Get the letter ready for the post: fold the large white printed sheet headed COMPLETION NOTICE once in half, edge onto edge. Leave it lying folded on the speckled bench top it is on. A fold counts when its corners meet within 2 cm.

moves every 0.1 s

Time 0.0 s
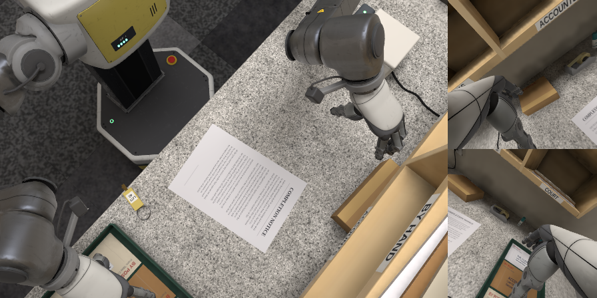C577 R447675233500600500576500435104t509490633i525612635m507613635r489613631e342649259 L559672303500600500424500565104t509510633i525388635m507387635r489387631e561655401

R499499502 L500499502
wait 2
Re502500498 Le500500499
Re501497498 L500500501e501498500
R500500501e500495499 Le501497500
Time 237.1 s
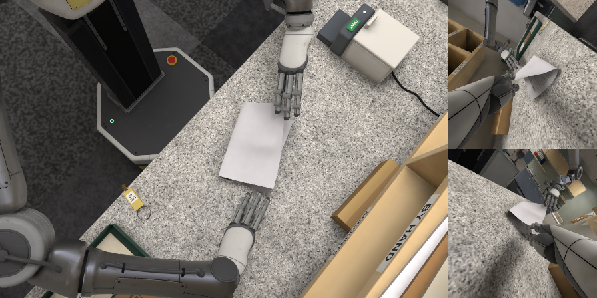C577 R505724250531595502526490596039t530605601i529655605m504666610r481656605e414639249 L539712346537589472536514592039t530395601i529345604m504334610r481344606e563622448

R502519499493500505500 L507491486504501494500
R503514508 L504491481504500494500
R505507516498500502500e510500503 L502492477503499494500e505485460
R505503520 L500494475503499494500e503490460
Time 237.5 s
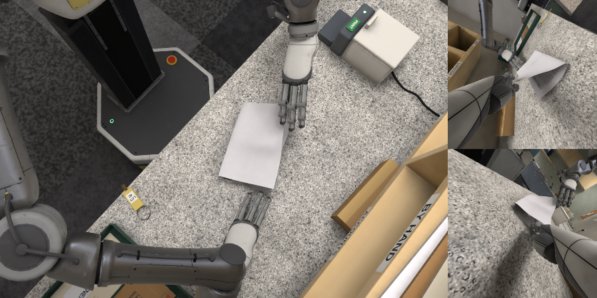C577 R507732251525597494526499597039t530605601i529655605m504666610r481656605e418641251 L542708338544587477537506593039t530395601i529345604m504334610r481344606e565616436

R506500520 L499497476502500494500e501495463
R505499518 L498503478501500495500
R503499515 L497507478
R501502508 L496513478499500498500
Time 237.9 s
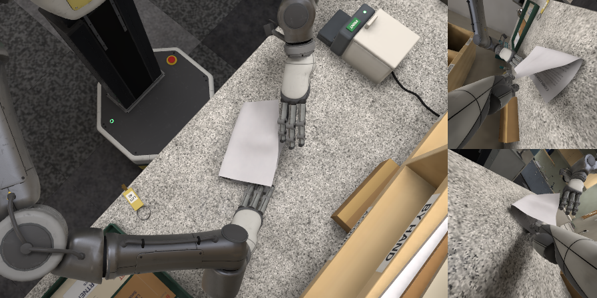C577 R509733258524597493526500597039t530605601i529655605m504666610r481656605e419640251 L542710328550584479536501593039t530395601i529345604m504334610r481344606e565616422

R500505503 L495517480499500497500
R499508501 L497523487
R499510501 L500527494e496525492
R499507502 L501527498499501500500e496524497
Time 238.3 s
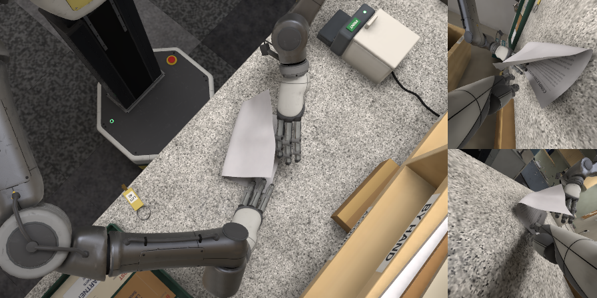C577 R509736259525597494526500597039t530605601i529655605m504666610r481656605e420643252 L541719322552583479536501593039t530395601i529345604m504334610r481344606e564625415

L501524500e496521498
R499499501499500500500t500499501 L501522500
Rt500499500 L500520501
L500516501
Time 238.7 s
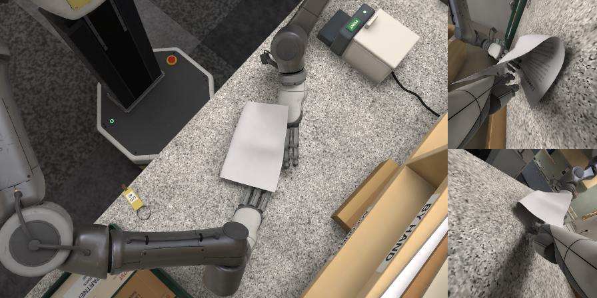C577 R509737259525597493526500597039t530605601i529655605m504666610r481656605e420643252 L542729322551583478537501593039t530395601i529345604m504334610r481344606e562633415

L499514501
Rt500500501 L499511501
Rt500501500 L500508500
hold
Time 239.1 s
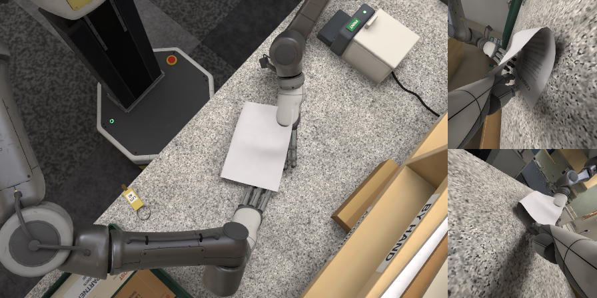C577 R509737259525597493526500597039t530605601i529655605m504666610r481656605e420643252 L542734321551583478537502593039t530395601i529345604m504334610r481344606e561638415

L499501501
L499499501
Rt500499501
hold
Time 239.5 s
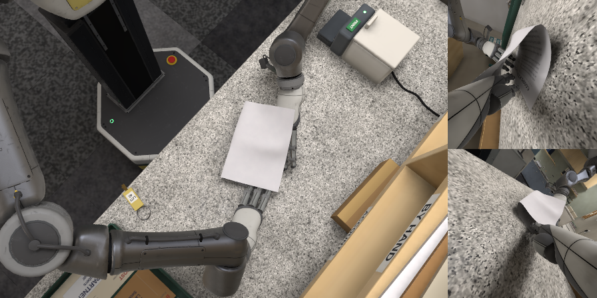C577 R509737259525597493526500597039t531605601i529655604m504666610r481656605e420643252 L542735322551583478537502593039t530395601i529345604m504334610r481344606e561639415

hold
hold
hold
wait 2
L500499501
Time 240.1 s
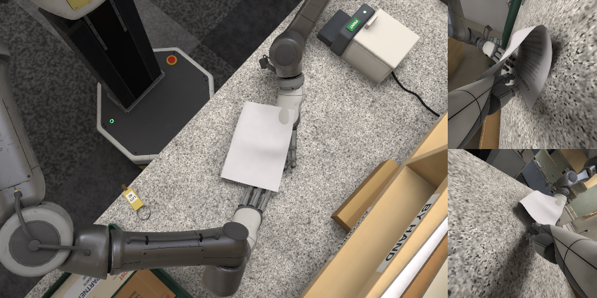C577 R509737259525597493526500597039t530605601i529655604m504666610r481656605e420643252 L542735322551583478537502593039t530395601i529345604m504334610r481344606e561639415

L505496501
L511494501
L517493501
L520494502
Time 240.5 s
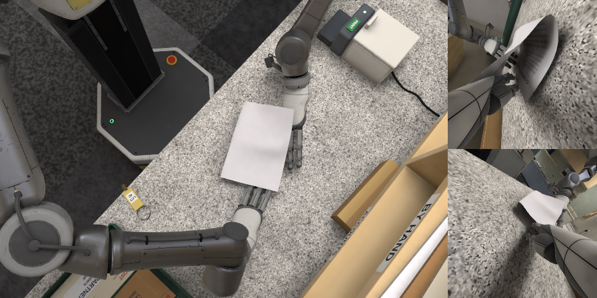C577 R509737259525597493526500597039t530605601i529655605m504666610r481656605e420643252 L547733322551583478537502593039t530395601i529345604m504334610r481344606e562637417

L523494503e503492507
L525494505
L524493507
L522492509
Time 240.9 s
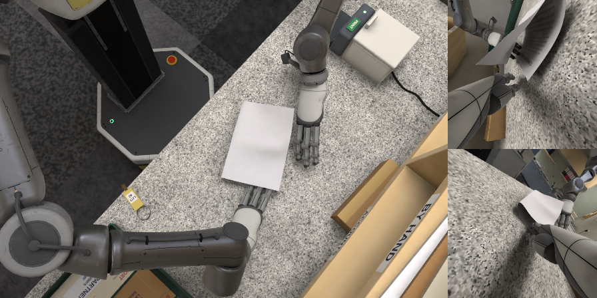C577 R509737259524597493526500597039t531605601i529655605m504666610r481656605e420643252 L557731323551583478537502593039t530395601i529345604m504334610r481344606e563634422

L520490511
Rt500499501 L518489512
L511493508
hold
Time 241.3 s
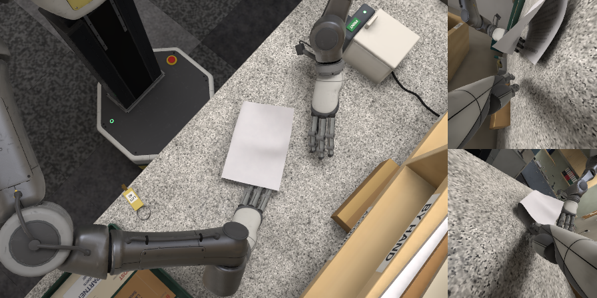C577 R509737259525597493526500597040t530604601i529655605m504666610r481656605e420643252 L564727328551583478537502593039t530395601i529345604m504334610r481344606e564631428

hold
L499499500
hold
hold
hold
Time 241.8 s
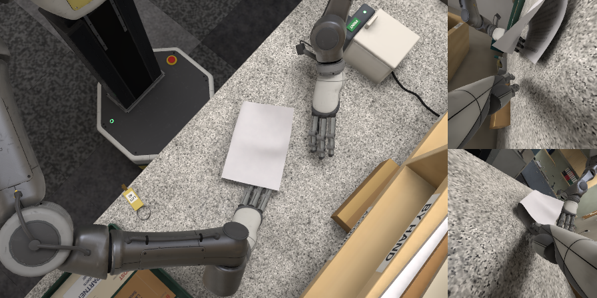C577 R509737259524597493526500597039t530605601i529655605m504666610r481656605e420643252 L564727328551583478537502593039t530395601i529345604m504334610r481344606e564631428

L498479504
Rt500499501 L496460507e506461504
R499499501 L491451508e505454501
L485453507e503457502
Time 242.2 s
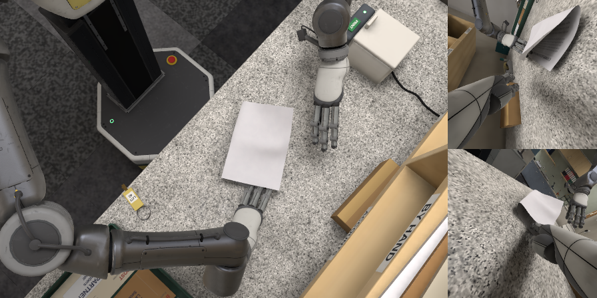C577 R509737259524597493526500597040t530604601i529655605m504666610r481656605e420643252 L562712330552583478537502593039t530395601i529345604m505334610r481344606e565618430

Re504502501 L478459507e501464499
Rt500501500 L470469507e500473496
L463482507e500484491
L461494508
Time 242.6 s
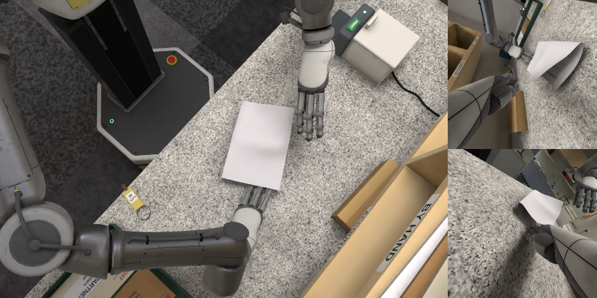C577 R509737259524597493526500597039t531605601i529655605m504666610r481656605e420643252 L549701333551583478537502593039t530395601i529345604m505334610r481344606e565606429

Rt500499501 L468502506
Rt500499501 L479508504
L488516502
L493523501
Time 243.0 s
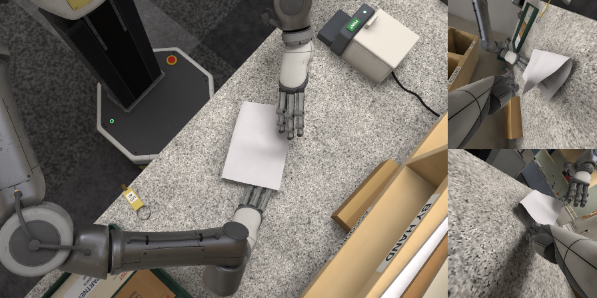C577 R509737259524597493526500597039t530605601i529655605m504666610r481656605e420643252 L541706334551583478537502593039t530395601i529345604m505334610r481344606e566611426

L497525501e499522493
L499524500e499519494
L501522500
L502521500
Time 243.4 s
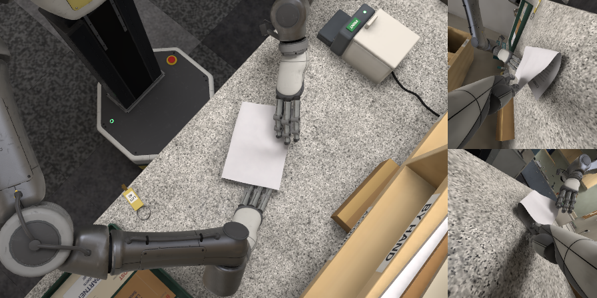C577 R509737259525597493526500597039t530605601i529655605m504666610r481656605e420643252 L541716334551583478537502593039t530395601i529345604m505334610r481344606e565619424

L501519500
L500518501
L497517501
L495516502e497514494
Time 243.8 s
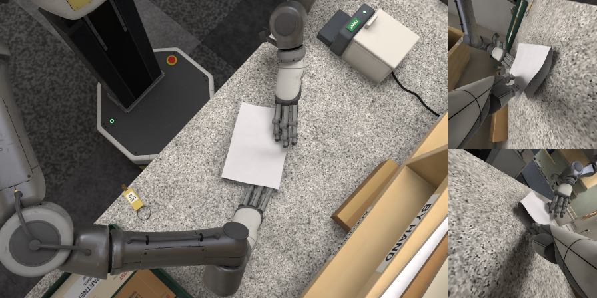C577 R509737259524597493526500597039t530605601i529655605m504666610r481656605e420643252 L541723334551583478537501593039t530395601i529345604m505334610r481344606e564627424

L494514502
L494513503
L495508502
hold
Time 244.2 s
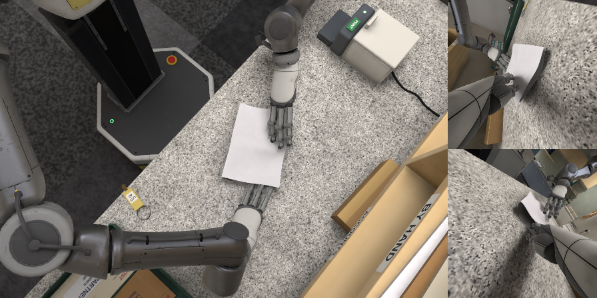C577 R509737259524597493526500597039t530605601i529655605m504666610r481656605e420643252 L539729334551583478537502593039t530395601i529345604m505334610r481344606e563631423

hold
hold
L506499497499497501500
L513500493498496502500
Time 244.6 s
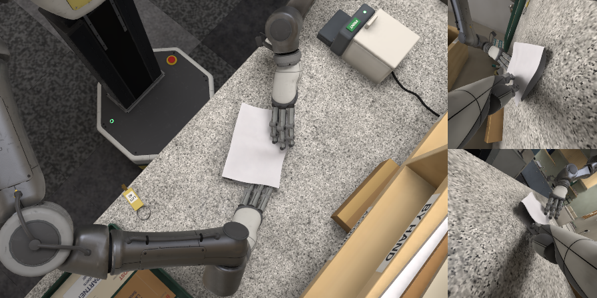C577 R509737259525597493526500597039t530605601i529655605m504666610r481656605e420643252 L541729333551583479535503594039t530395601i529345604m505334610r481344606e563632423

L514503493499497501500
L510507494
L505509496
L501509499
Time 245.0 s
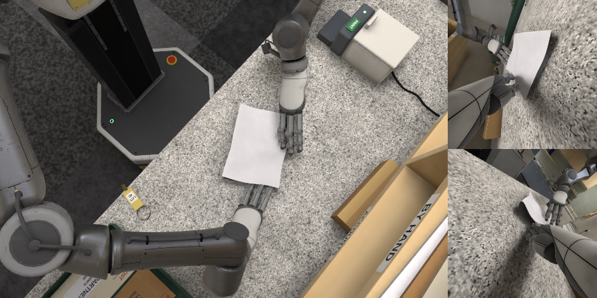C577 R509737259524597493526500597039t530605601i529655605m504666610r481656605e420643252 L545732331551583479533503594039t530395601i529345604m505334610r481344606e563634423

L499509501e498508498
L499509501e498508497
Le499504498
L499501501
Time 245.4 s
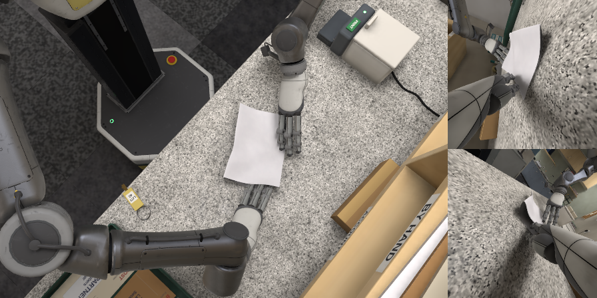C577 R509737259524597493526500597039t530605601i529655605m504666610r481656605e420643252 L545735331551583479533503594039t530395601i529345604m505334610r481344606e562637422

L496499502
L493500503
L491499503
L491499503
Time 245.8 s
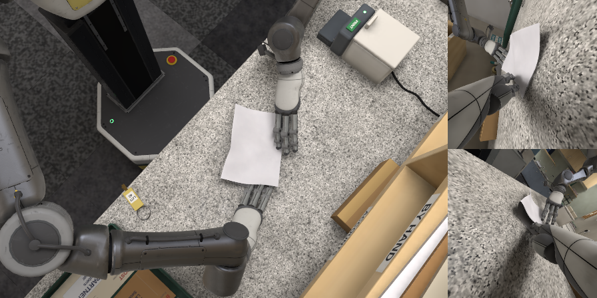C577 R509737259524597493526500597039t530605601i529655605m504666610r481656605e420643252 L542735332551583479533503594039t530395601i529345604m505334610r481344606e562637422

L491499504
L491500504
L490500503
L491499503
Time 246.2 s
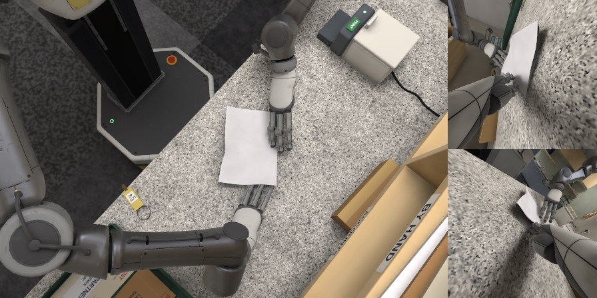C577 R509737259524597493526500597039t530605601i529655605m504666610r481656605e420643252 L538735333551583479533503594039t530395601i529345604m505334610r481344606e561639422

hold
L498499501
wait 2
Ri500501500
R499497498499500499500
R499495494499500497500 L499499501
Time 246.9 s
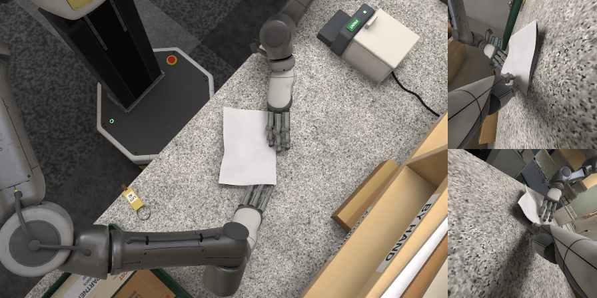C577 R509737259525597493526500597040t530604601i529656604m504666610r481656605e420643252 L538735333551583479533503594039t530395601i529345604m505334610r481344606e561639422

R498495489499500497500
R496497485499500498500i500499500
R495497482499500498500
R494497480499500497500
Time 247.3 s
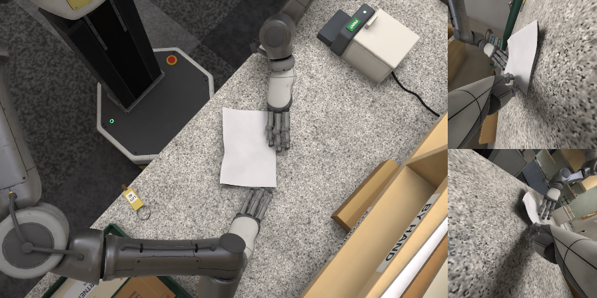C577 R508735252528596492526500597040t530604601i529654605m504666610r481656605e418643251 L538735334551583479533503594039t530395601i529345604m505334610r481344606e561639422

R494496480499500497500
R494494480499500498500
R493489480499500498500e500495499
R494486481499500497500
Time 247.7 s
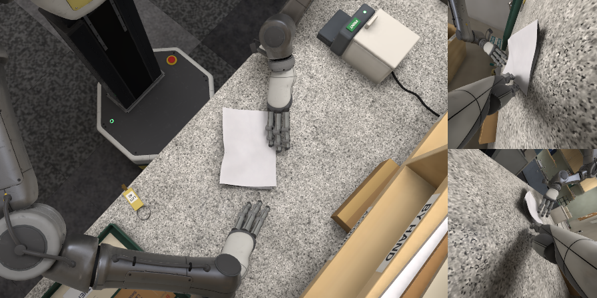C577 R506733243532594491526500597040t530604601i529655604m504666610r481656605e416643251 L538735334551583479533503594039t530395601i529345604m505334610r481344606e561639423

R496490487
R498496497499500499500
hold
hold
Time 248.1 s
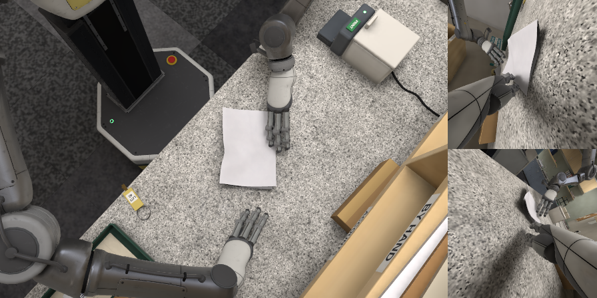C577 R506731240534593490526501597040t530604601i529655604m504666610r481656605e415641250 L538735333551583479533503594039t530395601i529345604m505334610r481344606e561639422

hold
hold
L499498501
L499497501
L500495501e501496497
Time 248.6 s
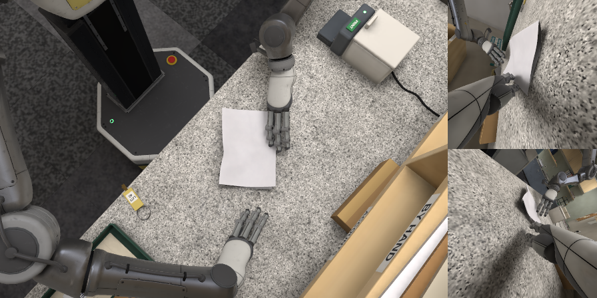C577 R506731240534594490526501597040t530604601i529655604m504666610r481656605e415641250 L537735334551583479533503594039t530395601i529345604m505334610r481344606e561638423

L500494501e502494497
L499493501e501495497
L499492501e501495499
L500490501e502492500
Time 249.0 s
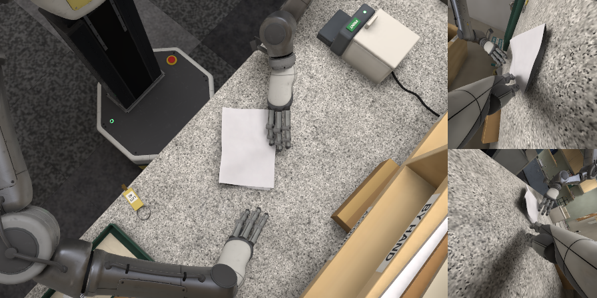C577 R506731240534594490526501597040t530604601i529655604m504666610r481656605e414641250 L538732334551583479533503594039t530395601i529345604m505334610r481344606e562636422

R499499501 L500489501e502492500
L500488501e502492500
L499488502e502492501
L499492502e501495500
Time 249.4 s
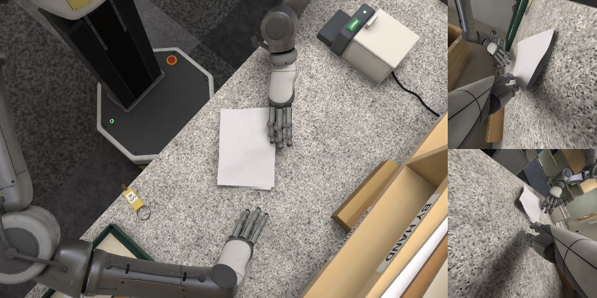C577 R506731240534594490526501597040t530604601i529655604m504666610r481656605e414642250 L538727334551583479533503594039t530395601i529345604m505334610r481344606e563632423

L500496501e500498499
Le500500499
hold
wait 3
L499492502
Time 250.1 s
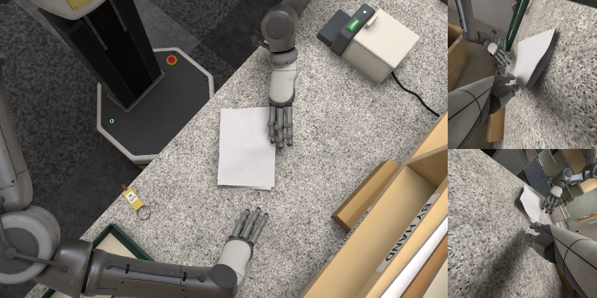C577 R506731240534594490526501597040t530604601i529655604m504666610r481656605e414641250 L538727334551583479533503594039t530395601i529345604m505334610r481344606e563632423

L500484502
L500480503e503484502
L501481504e503484503
L501482506500498501500e503484505
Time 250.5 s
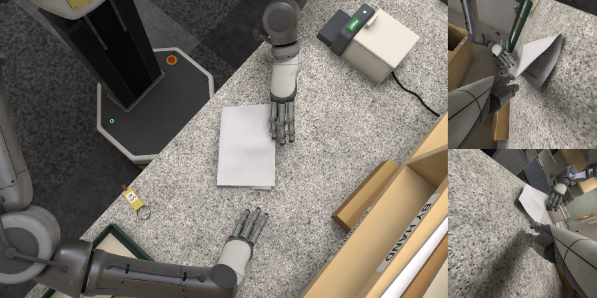C577 R506731240534594490526501597040t530604601i529655604m504666610r481656605e415641250 L538720335551583479533503594039t530395601i529345604m505334610r481344606e564626425

L499482508500496501500e502487504
L495481513501493502500e502486504
L490480519501491502500e502488507
L486480525501490503500e501491510
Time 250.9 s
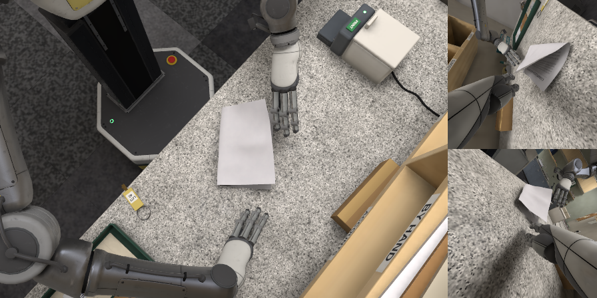C577 R506731240534594490526501597040t530604601i529655604m504666610r481656605e414641250 L536712340550585484525504597039t530395601i529345604m505334610r481344606e565620428

L484483529502490503500e500496512
L484489531502490502500e501499512
L486494533501492502500e498504513
L488499536501496501500e498504521
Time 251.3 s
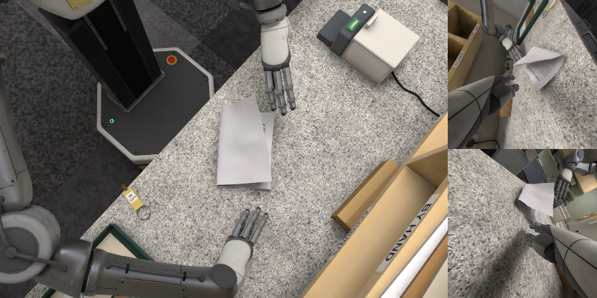C577 R506731240534594490526501597040t530604601i529655604m504666610r481656605e415642250 L530707353548587492511503599039t530395601i529345604m505334610r481344606e565620434

L490502540e496505528
L490506537e496507528
L491509530e496508521
L491515520
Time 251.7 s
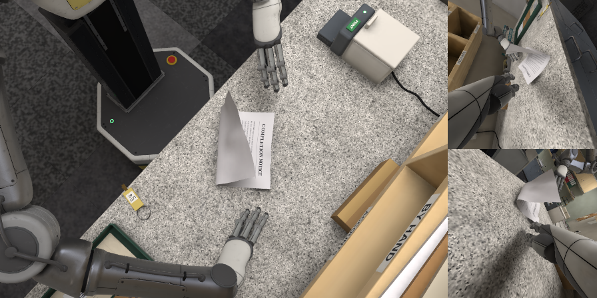C577 R506730240534594490526501597040t530604601i529655604m504666610r481656605e415642250 L526709368548587493510503599039t530395601i529345604m505334610r481344606e563623445

L492522511e495523507
L494530506e493531507
L496533505e493529503
L497522503e496517499
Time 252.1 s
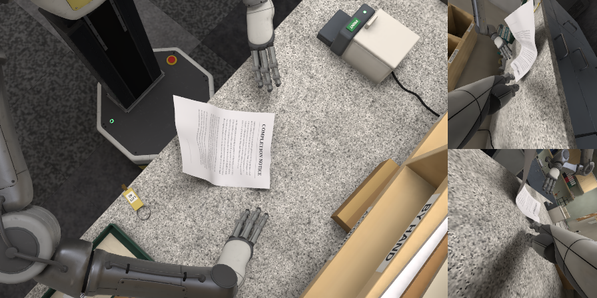C577 R506731240534594490526501597040t530604601i529655604m504666610r481656605e415642250 L523721371548587494510502599039t530395601i529345604m505334610r481344606e561634448

L498508501e499505497
hold
hold
hold
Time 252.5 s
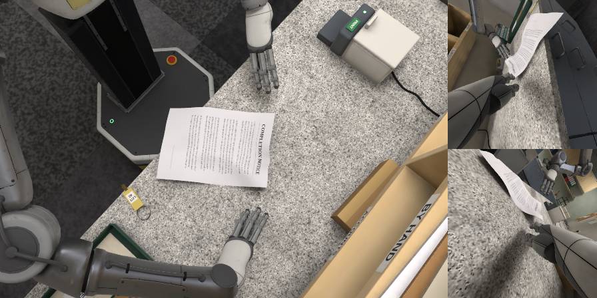C577 R506731240534594490526501597040t530604601i529655604m504666610r481656605e415642250 L523723371548587493510502599039t530395601i529345604m505334610r481344606e560636448

hold
hold
hold
hold
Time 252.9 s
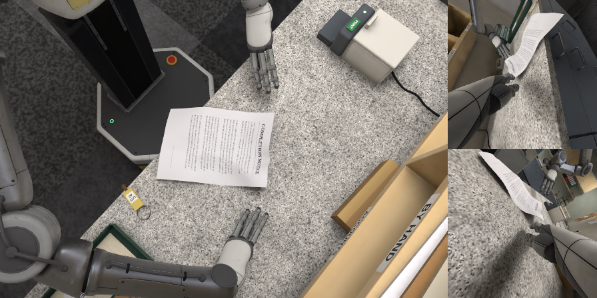C577 R506731240534594490526501597040t530604601i529655604m504666610r481656605e415642250 L523723371548587493510502599039t530395601i529345604m505334610r481344606e560636448

hold
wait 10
R496489499 L487500491499499507500
R493479496 L474500482498498514500
R491475495 L470501476498498517500e501509482
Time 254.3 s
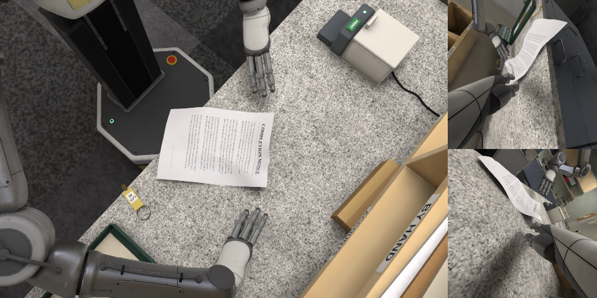C577 R505728239534594490526501597040t530604601i529655604m504666610r481656605e412639249 L520724369542590493509504600039t530395601i529345604m505334610r481344606e560638446

R490477497 L472502474498498516500e501509479
R491479500 L475502471498499513500e499511474
R492480501501501500500 L477503469498499509500e498514470
R492482503502504502500 L480504464e497515462
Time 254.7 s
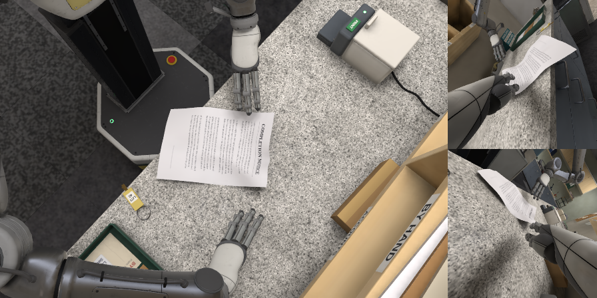C577 R501718238534594490526501596040t530604601i529655604m504666610r481656605e406633246 L507725355522597491505508600039t530395601i529345604m505334610r481344606e560643435

R493483505503508504500 L483506461499500502500e495514457
R492484507503510505500 L485506464
R491485508504510505500e494484496 L488508470
R489485510504510505500e491483497 L489514479
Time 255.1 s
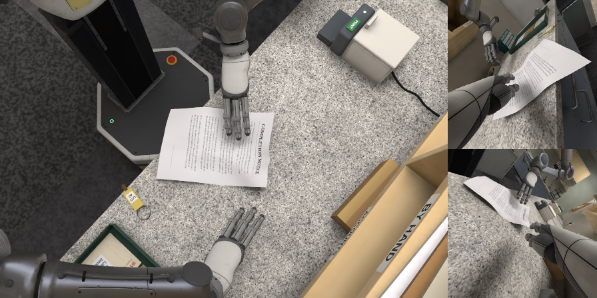C577 R497712240526596490539499592040t530604601i529655604m504666610r481656605e402626244 L500728340520598491505508600039t530395601i529345604m505334610r481344606e558649419

R488485511504510505500 L491519487
R487485512504510506500 L494520494
R486486513504510506500 L498517498
R485487514503510505500 L499514501
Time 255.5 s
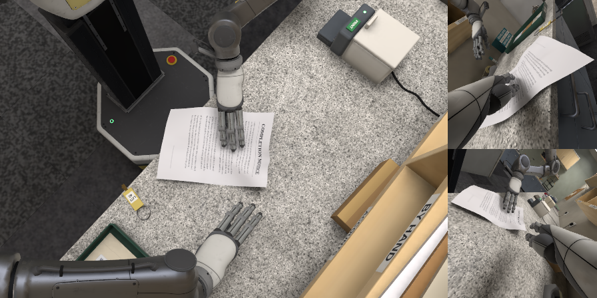C577 R493707244518598492551498586040t530604601i529655604m504666610r481656605e396619243 L498736335520597491505508600039t530395601i529345604m505334610r481344606e554655415

R484488515503511505500 L500511501e498505498
R483489516504511505500 L500506501e499502497
R482490517504510505500 L499503502t500501501
R481491518504510505500e488484500 L496502505501504500500
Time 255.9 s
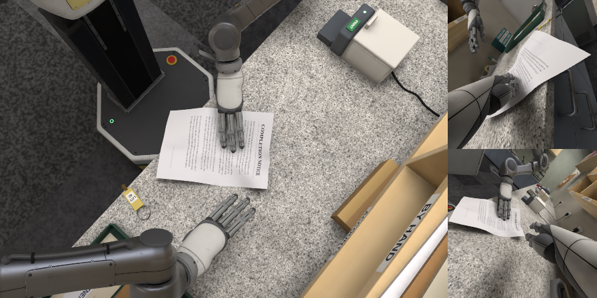C577 R485702250510599495564498577040t530604601i529655604m504666610r481656605e388612243 L498739335520597490505509599037t531393598i529345604m505334610r481344606e553657415

R480492519504510505500e488483501 L493501508501507500500t499503503
R478493520504510505500 L495499507501506499500t499504505
R479495519503509505500 Lt499504506
R486497513502506503500
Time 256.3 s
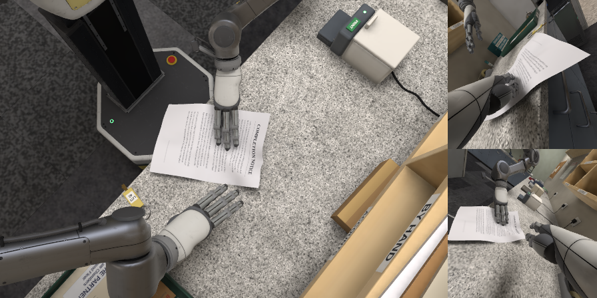C577 R475699258501600499576500565040t530604601i529655604m504666610r481656605e381605244 L496739337520597489512509599037t531393598i529345604m504334610r481344606e554656415

Lt499505505
Lt498506506
R501499501 Lt498506507
hold
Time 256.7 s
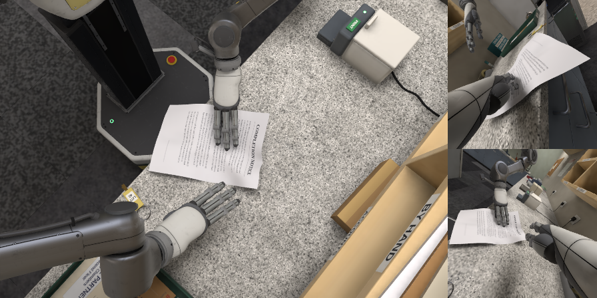C577 R474699260500600500577500564040t530604601i529655604m504666610r481656605e380605244 L496739337519597489512509599037t531394599i529345604m504334610r481344606e554656415

Lt498506507
Lt499505505
Lt498506506
R501499501 Lt498507507
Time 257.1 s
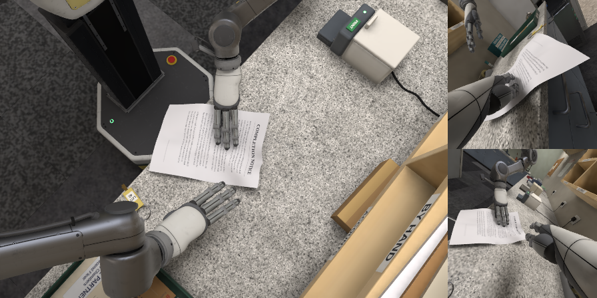C577 R474699260500600500577500564040t530604601i529655604m504666610r481656605e380605244 L496739337519597488512509599038t531394599i529345604m504334610r481344606e554656416

hold
Lt499505506
Lt497509511
Ri500500501 Lt498508510
